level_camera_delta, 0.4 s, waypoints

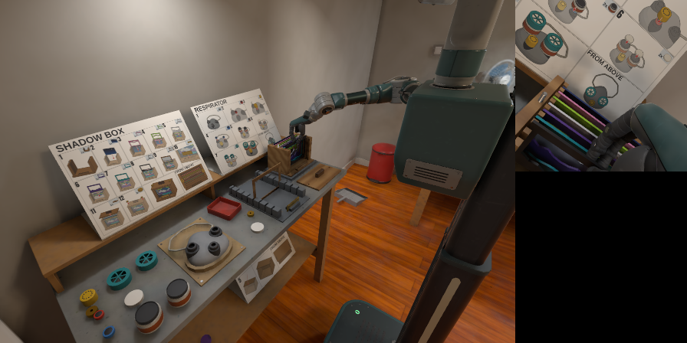R 164 456 1080, -5 100 5, -75 -7 66, 1, tips 16 37 124, 24 53 125, 7 53 125, -10 42 56, -22 42 51. Base. Camera 1447, -2 50 87, 100 4 0

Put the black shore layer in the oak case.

R500499500499500500508t500497500i500504500m500504500r500500500l501500500 B500500500
